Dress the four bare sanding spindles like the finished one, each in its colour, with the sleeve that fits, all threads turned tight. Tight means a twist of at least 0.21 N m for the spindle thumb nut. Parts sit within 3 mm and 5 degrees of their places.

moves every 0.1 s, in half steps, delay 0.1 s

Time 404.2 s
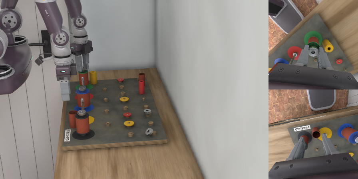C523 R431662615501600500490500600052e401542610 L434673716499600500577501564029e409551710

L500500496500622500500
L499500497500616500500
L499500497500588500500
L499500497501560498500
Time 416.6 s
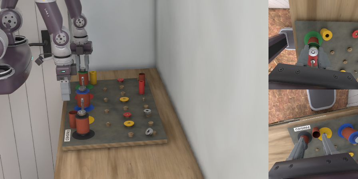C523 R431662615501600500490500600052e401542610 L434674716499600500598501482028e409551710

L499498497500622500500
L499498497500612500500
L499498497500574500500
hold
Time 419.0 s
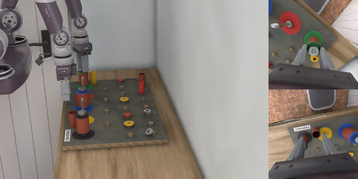C523 R431662615501600500490500600052e401542610 L434674715499600500439499580039e409551710

L497498501500388500500
L497498498500388500500
L498498499500386500500
L498498499500386500500
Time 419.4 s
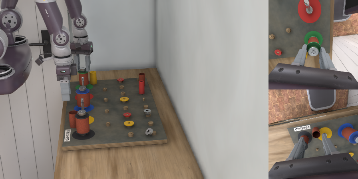C523 R431662615501600500490500600052e401542610 L434674715499600500401499511039e409551710

L498498499498386499500
L498498499499386497500
L497498501500386500500
L498498499500388500500
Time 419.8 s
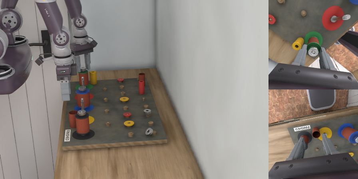C523 R431662615501600500490500600052e401542610 L434674715500600500424500435039e408551710

L498500499500386500500
L498500499500402500480
L497498501500480500500
L498498499500568500500
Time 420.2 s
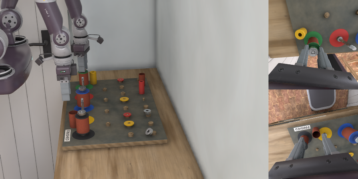C523 R431662615501600500490500600052e401542610 L434674716499600500485500401029e409551710

L498498499500614500500
L498498499501624498500
L497498501501622498500
L497498501500622500500
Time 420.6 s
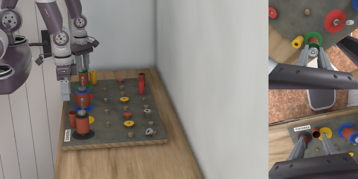C523 R431662615501600500490500600052e401542610 L434674715499600500420499440029e409551710

L497498501500622500500
L499498502500620500500
L499498502503624499500
L500498500503622499500
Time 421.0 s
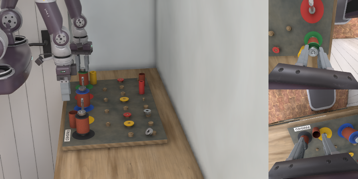C523 R431662615501600500490500600052e401542610 L433674715499600500403499523029e409551710

L500498500500622500500
L502498501500624500500
L502498501502624501500
L502498501503622499500
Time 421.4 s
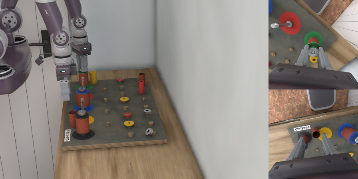C523 R431662615501600500490500600052e401542611 L433674715499600500457500590029e409551710

L503498499501620498500
L503498499500620500500
L501498498500622500500
L501498498501624498500
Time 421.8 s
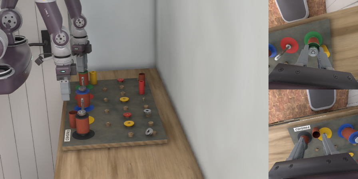C523 R431662615501600500490500600052e401542611 L433674716499600500541501591029e409551710

L502498497501624498500
L502498497501620498500
L502498497501622498500
L500498496501622498500
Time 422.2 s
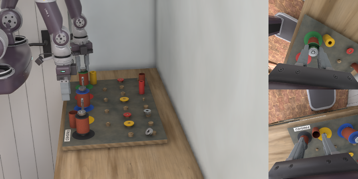C523 R431662616501600500490500600052e401542611 L433674716499600500596501526029e409551710

L500498496501622498500
L500498496500624500500
L499498497500624500500
L498498496500614500500
